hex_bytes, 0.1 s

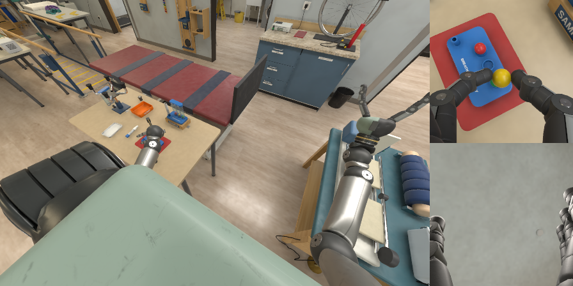R 583 281 410, 24 -77 59, -63 33 70, 126, tips 0 -75 145, 23 74 147, 0 74 147, -23 74 147. L -374 700 585, -35 73 58, 88 4 48, 19, tips 0 20 145, 23 -99 133, 0 -17 146, -23 -94 137. Base. Head 32 53. Camera 1590, 0 80 59, 100 0 0

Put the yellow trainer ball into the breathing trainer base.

8008008008008008000008008008008008008008008008008008008007F77A58B78437F97CAF72800800800800800800800800800800800800800800800800800
